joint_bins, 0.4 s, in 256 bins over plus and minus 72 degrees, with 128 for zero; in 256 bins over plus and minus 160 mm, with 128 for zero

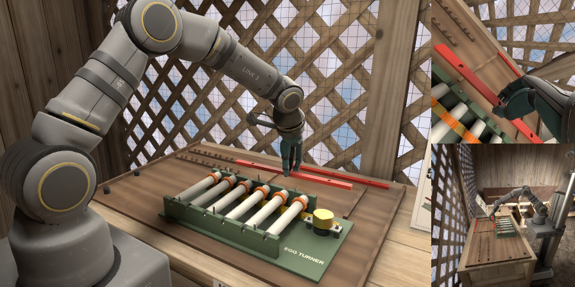R joints 6 37 -15 87 30 35 -39, 568 -117 957, -19 -1 -98, 98 3 -19, 13, tips 13 27 105, 18 52 105, 3 53 105. Torso joints 593. Base. Camera -118 -438 1300, 74 59 -34, 61 -79 -4

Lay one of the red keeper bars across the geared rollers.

115 119 126 142 122 122 141 0 128 128 128 128 128 128 128 128 128 128 128 128 128
